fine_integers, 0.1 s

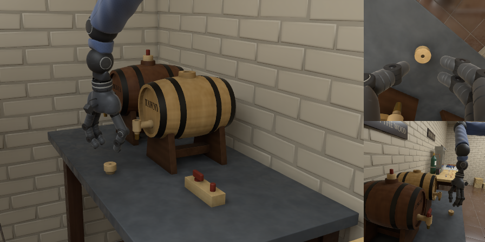R 467 269 104, 5 15 -99, -79 61 6, 49, tips 0 -37 176, 15 36 178, -15 35 178. Camera 512 -1017 521, 14 96 -26, 99 -14 1
46735,26938,10428,-13265,27237,1730,4943,0,-3653,17641,1517,3572,17784,-1517,3509,17803

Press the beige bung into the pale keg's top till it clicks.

46947,27011,9250,-13252,27242,1738,5006,0,-3669,17605,1517,3597,17774,-1517,3599,17791
